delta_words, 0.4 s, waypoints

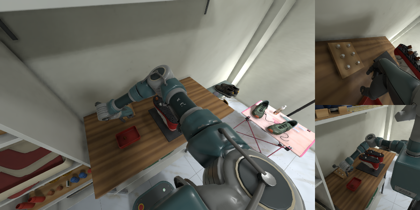R -207 603 402, 1 100 0, 57 0 82, 23, tips 15 20 124, 15 74 125, 6 43 73, -10 40 63, -22 39 57. Base. Head -30 49. Camera 677, 0 76 65, 100 0 0

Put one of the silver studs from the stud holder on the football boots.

R down 9 away 84 ccw 30 tipleft 1 close 1t500500500i500500500m500500501r500500503l501500502 B500500500
